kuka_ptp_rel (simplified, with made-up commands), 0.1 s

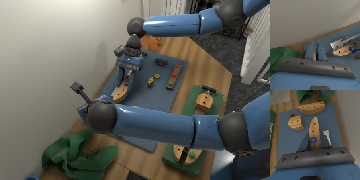R joints -20 29 59 40 -75 103, 570 113 74, 0 66 -75, 100 1 0, 35. L joints 16 13 88 34 -71 128, 631 254 110, 59 -38 -71, -54 -84 0, 13. Torso joints 829. Base. Camera 320 488 672, 28 -51 -82, -91 -40 -6

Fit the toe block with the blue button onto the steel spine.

R: PTP_REL {A1 -0.16, A2 0.03, A3 -0.03, A4 -0.03, A5 0.09, A6 0.14}
R: GRIP(24.7)
L: PTP_REL {A1 0.01, A2 0.03, A3 -0.05, A4 0.01, A5 0.01, A6 -0.02}
